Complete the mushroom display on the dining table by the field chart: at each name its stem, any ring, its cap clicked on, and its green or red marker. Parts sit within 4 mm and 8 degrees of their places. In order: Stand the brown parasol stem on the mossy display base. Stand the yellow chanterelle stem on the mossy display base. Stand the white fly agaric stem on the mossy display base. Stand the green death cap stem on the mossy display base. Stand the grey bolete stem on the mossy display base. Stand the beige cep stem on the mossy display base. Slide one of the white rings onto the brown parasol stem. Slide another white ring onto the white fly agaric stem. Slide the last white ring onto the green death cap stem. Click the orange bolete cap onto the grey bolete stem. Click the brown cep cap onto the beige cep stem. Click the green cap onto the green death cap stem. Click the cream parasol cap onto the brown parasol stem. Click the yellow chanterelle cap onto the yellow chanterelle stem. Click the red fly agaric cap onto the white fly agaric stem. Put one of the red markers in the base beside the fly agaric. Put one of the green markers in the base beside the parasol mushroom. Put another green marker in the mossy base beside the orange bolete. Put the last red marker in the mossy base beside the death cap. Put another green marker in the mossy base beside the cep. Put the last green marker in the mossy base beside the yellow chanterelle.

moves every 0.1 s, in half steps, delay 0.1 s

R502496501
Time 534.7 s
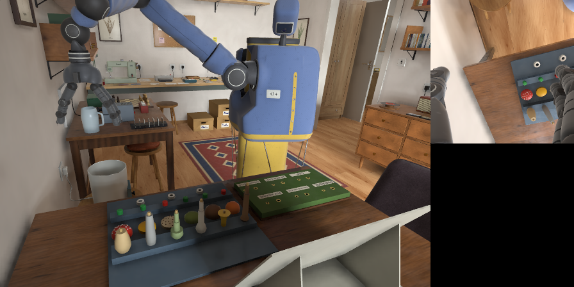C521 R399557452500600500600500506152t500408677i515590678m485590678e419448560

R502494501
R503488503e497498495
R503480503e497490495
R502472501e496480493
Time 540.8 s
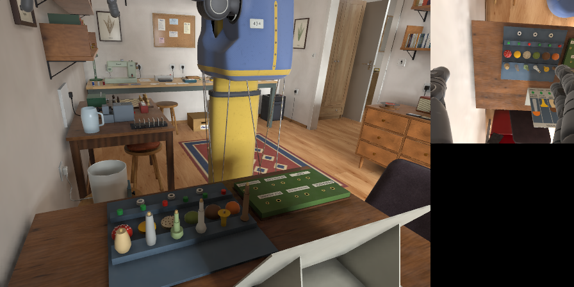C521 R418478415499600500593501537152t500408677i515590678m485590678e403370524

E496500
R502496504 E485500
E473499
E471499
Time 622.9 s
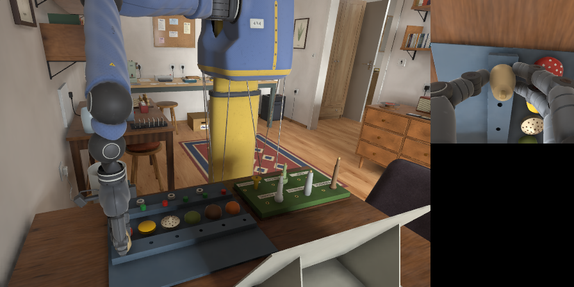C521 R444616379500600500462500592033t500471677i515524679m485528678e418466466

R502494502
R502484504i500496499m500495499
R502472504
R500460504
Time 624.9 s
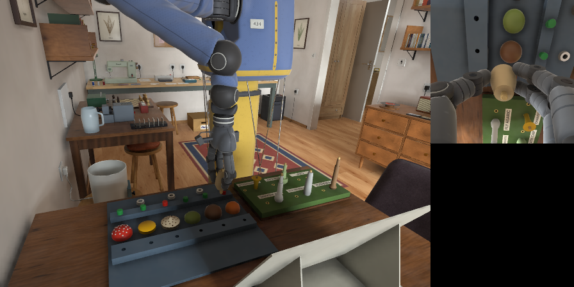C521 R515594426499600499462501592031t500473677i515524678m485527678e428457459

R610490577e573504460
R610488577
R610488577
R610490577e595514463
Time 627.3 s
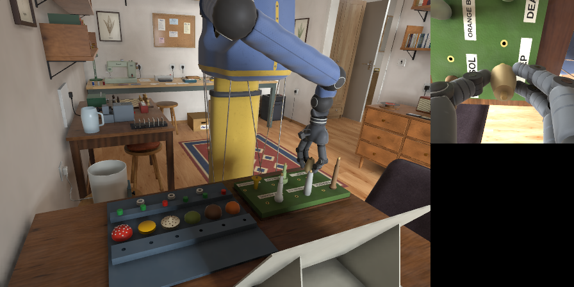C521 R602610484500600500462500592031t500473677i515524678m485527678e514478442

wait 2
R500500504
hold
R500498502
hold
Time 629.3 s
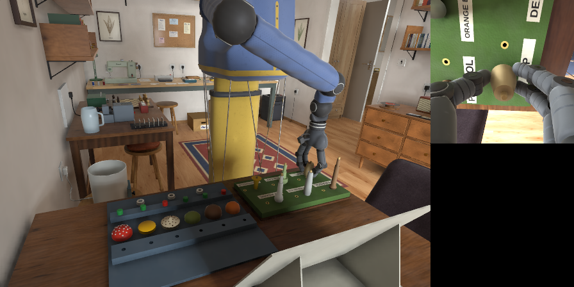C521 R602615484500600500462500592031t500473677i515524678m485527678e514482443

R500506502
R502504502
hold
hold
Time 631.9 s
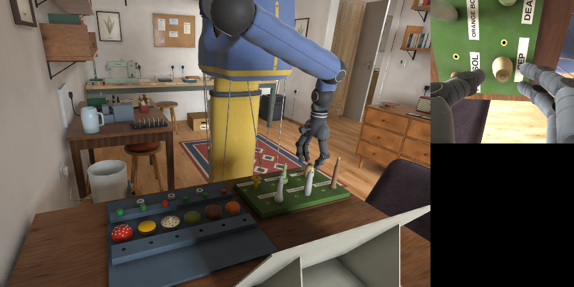C521 R602603484500600500462500592050t500463677i515535678m485535678e513474441

R502490502
hold
hold
hold
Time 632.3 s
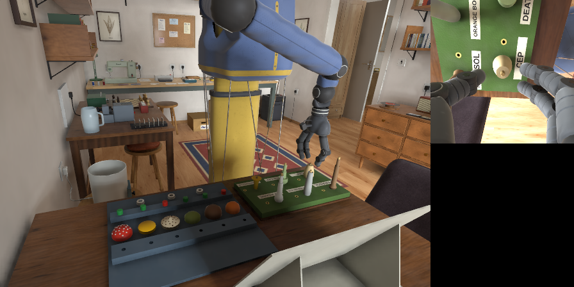C521 R602601484500600500462500592050t500463677i515535678m485535678e513473441

Rt500497501i500503501m500503501
Rt500485504i500516504m500516504
Rt500464504i500530504m500530504
Rt500454500i500545500m500545500
Rt500463496i500540496m500540496
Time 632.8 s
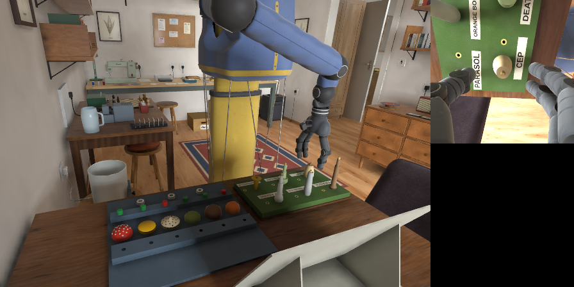C521 R602601484500600500462500592112t500430682i515565683m485565683e513473441

hold
Rt500490497i500511497
Rt500494498
hold
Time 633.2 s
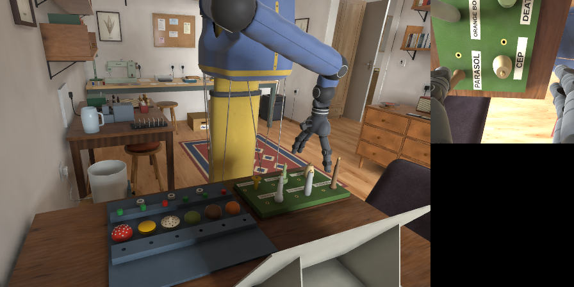C521 R602601484500600500462500592152t500408677i515590678m485590678e513473441

R500494502t500509500i500492500m500492500
R500488502t500513500i500488500m500489500
R500480502t500512500i500489500m500489500
R496472502500502500500t500509499i500490499m500490499e490476496
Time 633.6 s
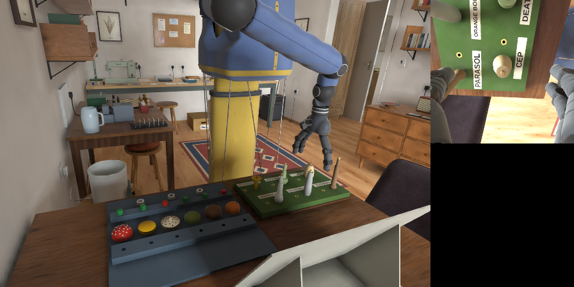C521 R602599484500600500462500592137t500420677i515579679m485579679e513472441

R486468500500504500500t500507500i500489500m500490500e482476497
R474470499500506500500t500506500i500489500m500489500
R460478493500510500500t500506500i500488500m500489500
R448484492500512500500t500507500i500489500m500489500
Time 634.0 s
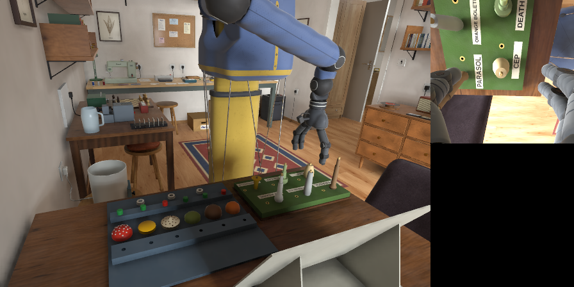C521 R597593483500600500466500594116t500428677i515566678m485566678e506468440

R440492490500512502500t500507500i500489500m500489500
R436496490500512502500t500508500i500488500m500489500
R436502488500514500500t500508500i500488500m500489500e424494502
R436506490500516500500t500509500i500488496m500489497e424496504
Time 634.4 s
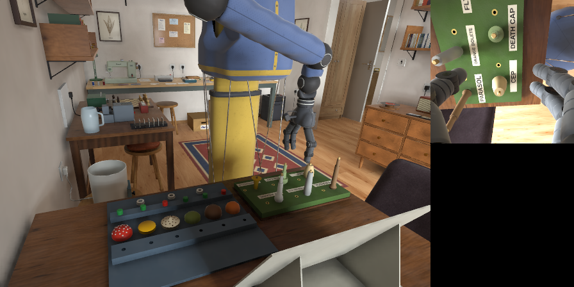C521 R583593480500600500476500597093t500437677i515552678m485553678e492466440

R436506488500518502500t500509500i500488490m500488492e422504506
R434508490500518502500t500509500i500487483m500488486e424510510
R434510488500518502500t500509500i500489486m500488485e420510512
R434512488500518500500t500511493i500490492m500489490e422506516
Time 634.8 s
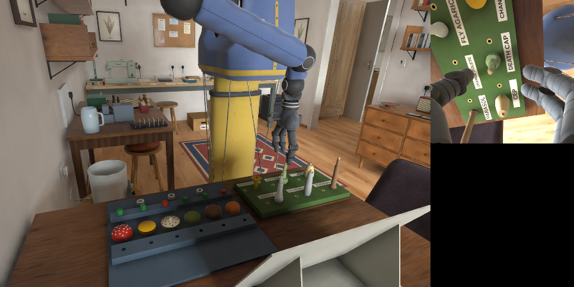C521 R568595477500600500489500599065t500448677i515534663m485536665e476468442

R436512488500518500500t500512488i500492497m500490495
R438512490500518500500t500512484i500495499m500498498
R436512488500520500500t500512488i500497500m500496500
R436512488500520500500t500509493m500498500
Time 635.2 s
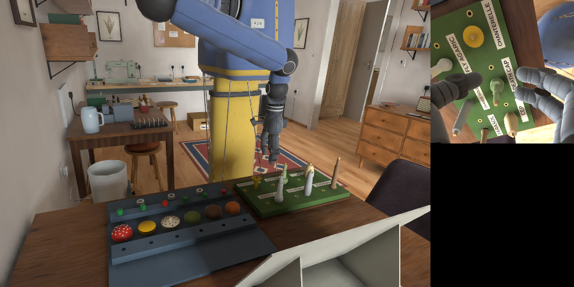C521 R554599474500600500503500600041t500464661i515527660m485529660e459469446

R436512490500518502500t500507497i500499500m500497500
R436512490500518502500t500502501m500499500e431500526
R436512488500520500500t500496503i500496499m500496499e427496530
R436512488498520500500t500502500i500499500m500499500
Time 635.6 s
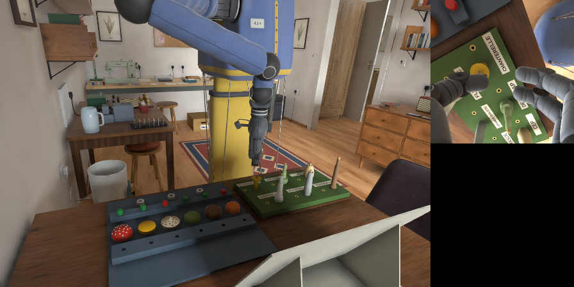C521 R539602471500600501518499598035t500469660i515526660m485526660e444469452

R436510488498520500500
R436510488500520500500m500501500
R436512488500520500500i500501500m500501500
R436514490500518500500
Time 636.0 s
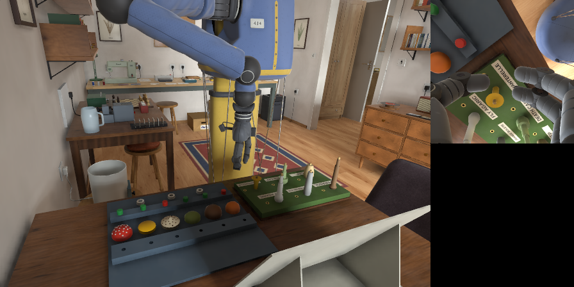C521 R525605467500600500532500595031t500472659i515525660m485526660e429470459

R436514488500518502500e437498538
R436514486498518502500e439494538
R438516488498516500500e441498542
R438518490500516500500e445500542
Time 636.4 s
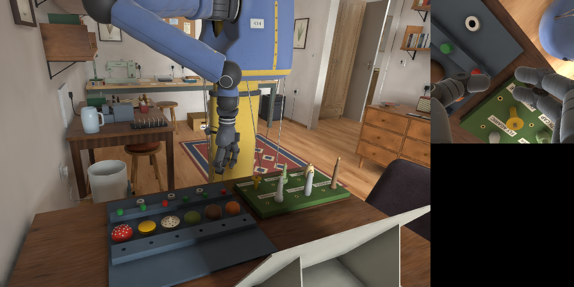C521 R510609464500600500544500590031t500472659i515526660m485526660e416469468

R438520488500516500500
R440522488500516500500
R444526490500514500500
R450528491498512500500
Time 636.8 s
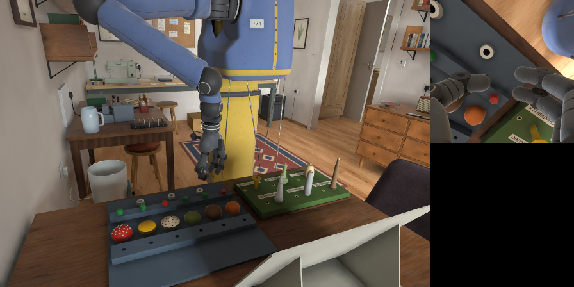C521 R497614461500600501554499584031t500472659i515526660m485526660e407470476

R460528493498510500500
R470528497500508500500
R480526497500506500500
R490520498498504500500
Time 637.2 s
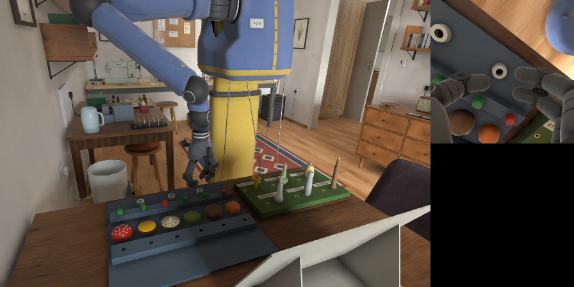C521 R490621460500600501559499580031t500472659i515526660m485526660e403472479

R496514502e502500498
R500508502e504498496
R500504502500502500500e500502500
hold
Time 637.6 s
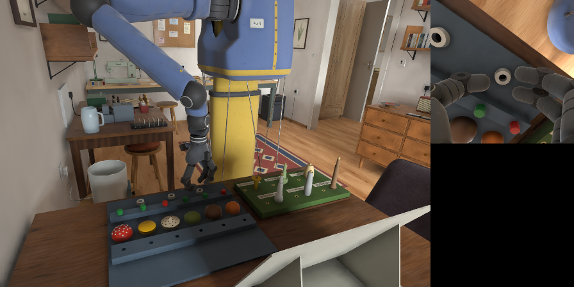C521 R489624460500600500561500580031t500472659i515526660m485526660e404472479

hold
hold
R504502500
R506510500
R506516500
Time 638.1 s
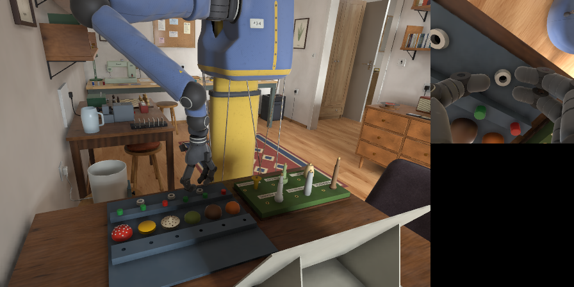C521 R489625459500600500561500579031t500472659i515526660m485526660e405473478

R506518498
R504514498
R502510502
R500504504
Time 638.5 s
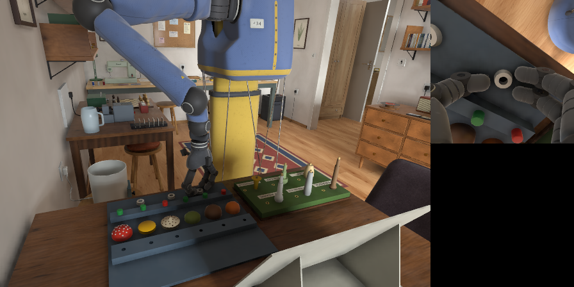C521 R490629459500600500561500579031t500472659i515526660m485526660e406475477

hold
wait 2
R502500502
hold
R502500502
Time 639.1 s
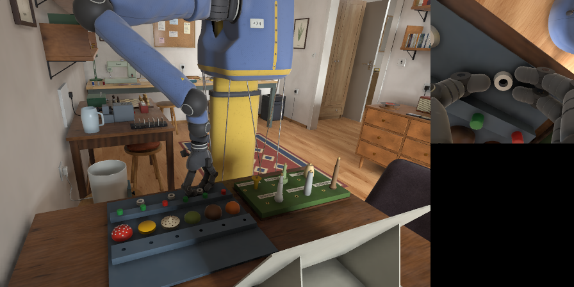C521 R490630459500600500561500579031t500472658i515526660m485526660e406475477

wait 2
R502498502t500505500i500495500m500495500
R502496502
Rm500495500
Rt500503500i500495500m500495500
Ri500495500m500495500
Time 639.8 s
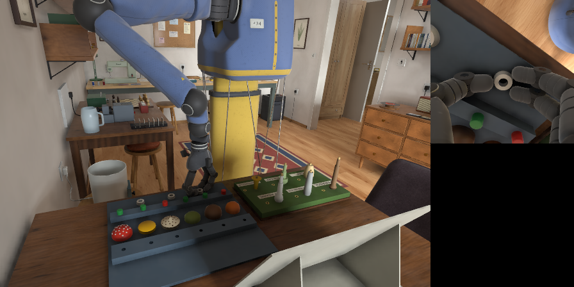C521 R490630459500600500561500579022t500477658i515521660m485521660e406475477

Rt500503500i500495500m500495500
Rt500499500i500501500m500501500
Rt500501499i500500499m500500499
Rt500502499i500499499m500499499
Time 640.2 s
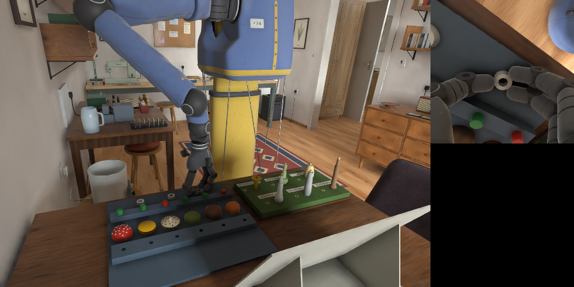C521 R490629459500600500561500579019t500477658i515518660m485518660e406475477

R502496502t500502499
R502486502t500503499i500497499m500497499
R504472502
R516454504
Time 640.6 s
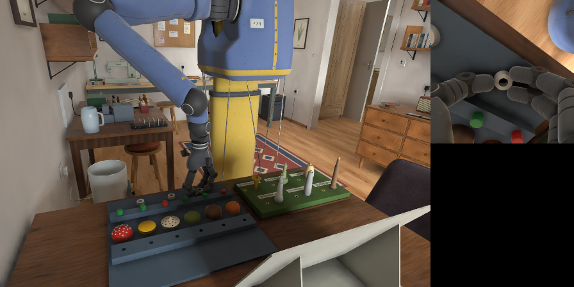C521 R490628459500600500561500579017t500478658i515518660m485518660e405474477

R536444503
R562440504502500500500e525484473
R584442506502500498500e547486459
R598448505502500498500e559490450
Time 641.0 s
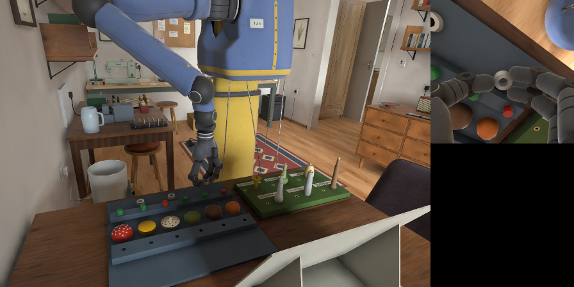C521 R500616459501600500561499579017t500479658i515518660m485518660e411471472

R600456507
R602460507502500498500
R602464507504500498500
R604464507504500498500e577498452
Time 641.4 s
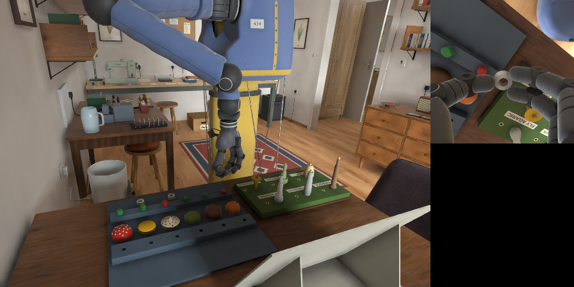C521 R522607460503600501561497579017t500479658i515518660m485518660e426471461

R604464507502498498500e583490452
R604464505502498496500
R604466507
R602466507502500498500
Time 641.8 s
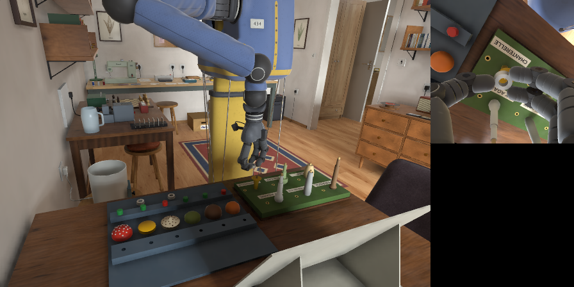C521 R544600461505600503560494580017t500479658i515518660m485518660e445469451

R604466507502500496500e585492467
R602466507502500496500
R604466507502500496500
R604466505502500496500
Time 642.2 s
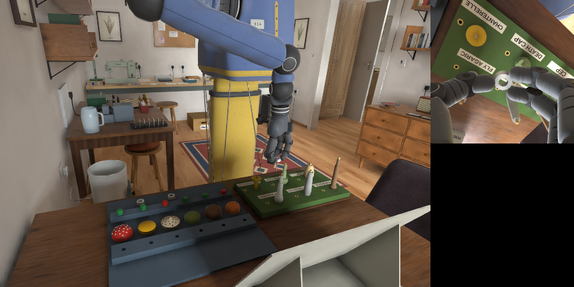C521 R567593462507600505560492579017t500479658i515518660m485518660e464468444

R604466507e585490479
R604466505502500496500
R604468507
R606472507
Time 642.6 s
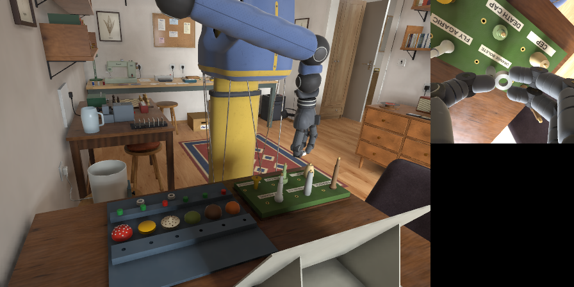C521 R590586463509599506560489579017t500479658i515518660m485518660e484466441

R606478507500500498500e592498493
R602488507500500496500e588500497
R594500505
R568516506500500498500
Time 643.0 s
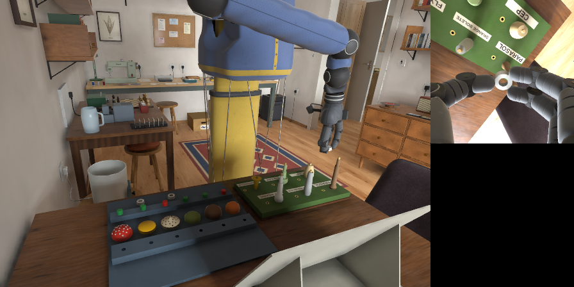C521 R612583464511599507560488579017t500479658i515518660m485518660e504466440

R540526505500500498500
R518526503
R504520502
R500510504500500498500
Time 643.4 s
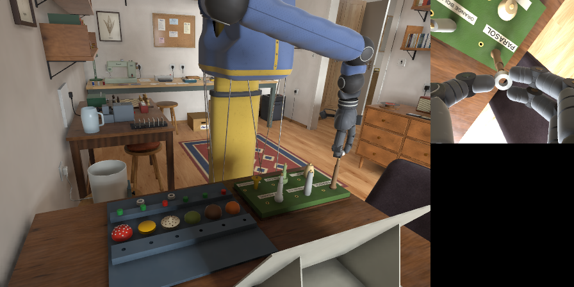C521 R620589464511599507560487579017t500479658i515518660m485518660e509470440

hold
R502496502
hold
hold
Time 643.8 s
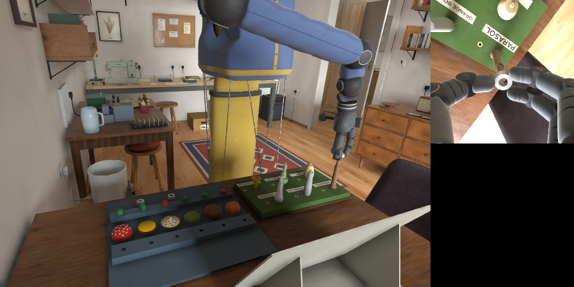C521 R620589464512599508560487579017t500479658i515518660m485518660e509471440

hold
R500502504498500504500
R502504504496500508500
R504506504494500510500
R502506504494500510500
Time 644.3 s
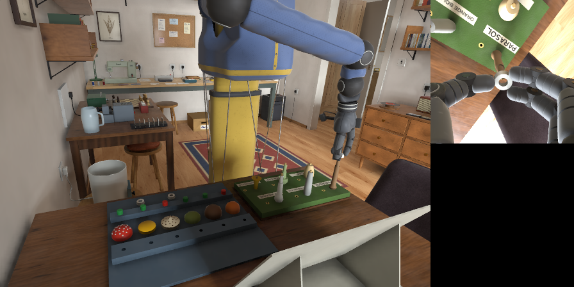C521 R620590465509599506560490579017t500479658i515518660m485518660e513470441

R500506506494500510500
R500506504494500508500
hold
R502500504498500502500
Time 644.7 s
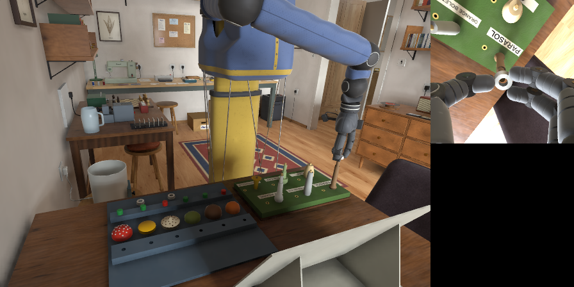C521 R620592465503600502561497580017t500479658i515518660m485518660e519470441

hold
hold
hold
hold
hold
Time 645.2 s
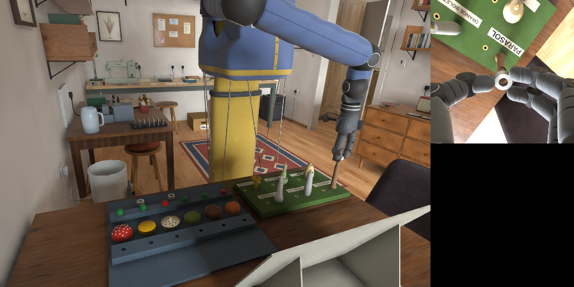C521 R620592465502600502561497580017t500479658i515518660m485518660e519470441

hold
R500500504
R500504504
R500506502
R502506502
R500498502
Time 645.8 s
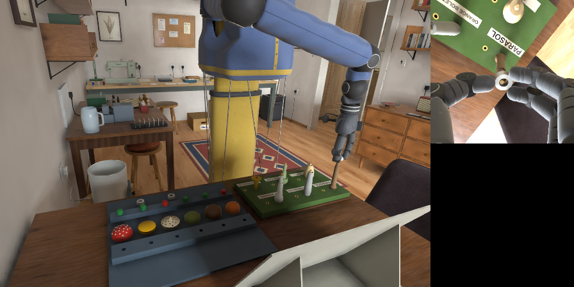C521 R620594465502600502561497580016t500479657i515518660m485517660e520470441

hold
R502492502
hold
hold
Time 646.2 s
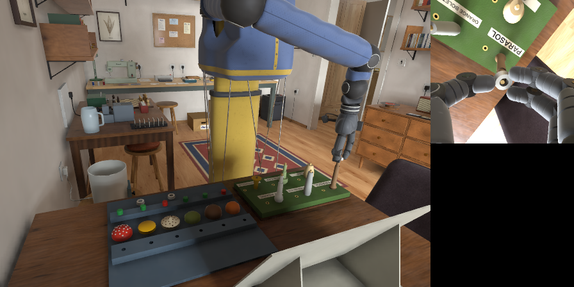C521 R620593465502600502561497580016t500479657i515518660m485517660e519470441

hold
hold
R500500502
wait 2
R500498502
hold
R500498502
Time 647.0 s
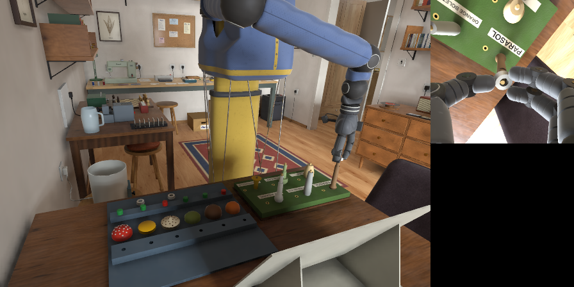C521 R620593465502600502561497580016t500479657i515518660m485517660e519470441

R500500502504500498500
R500502502508500494500
R500502500510500490500
R500502500512500486500
